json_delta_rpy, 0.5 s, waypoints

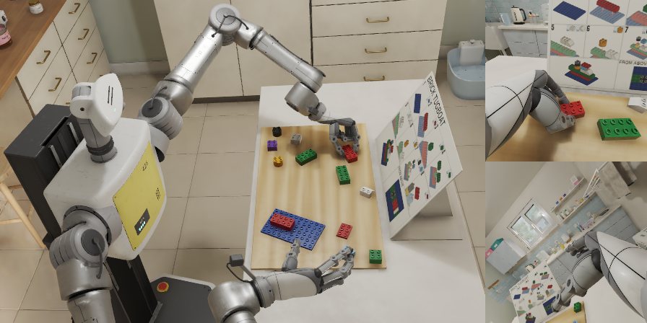R 635 -128 272, 23 96 -14, 97 -21 15, 104, tips 9 -10 133, 25 112 135, 7 113 135, -11 113 131. L 604 457 30, 33 -46 -82, -81 -59 0, 13, tips 15 -28 134, 17 -69 135, 7 -47 72, -11 -44 64. Camera 791 -843 1216, -29 68 -68, 95 29 -11

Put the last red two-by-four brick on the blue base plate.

{"right": {"rotation": {"roll": 0.0, "pitch": -0.1, "yaw": 0.0}}, "left": {"position": {"x": -3.1, "y": -13.9, "z": 27.3}, "rotation": {"roll": 0.1, "pitch": 0.1, "yaw": 2.2}, "grip": 0.00, "thumb": {"thumb_x": 3.9, "thumb_y": -34.3, "thumb_z": -13.9}, "index": {"index_x": 5.6, "index_y": 34.7, "index_z": -15.9}, "middle": {"middle_x": 0.0, "middle_y": -1.0, "middle_z": -4.0}, "ring": {"ring_x": 0.0, "ring_y": -2.0, "ring_z": -2.8}}}
